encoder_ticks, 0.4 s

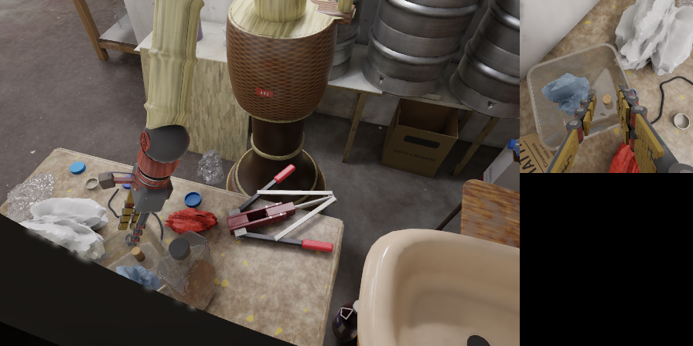R joints 3 50 15 81 -61 24 -79, 785 -139 137, 32 -38 -87, -76 -65 0, 33. Torso joints 329. Camera 1034 259 802, -59 -20 -79, -30 95 -2
2082,2616,2220,2965,1355,2327,1150,33,329

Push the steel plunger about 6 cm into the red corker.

2022,2491,2246,3085,1309,2378,1143,0,329
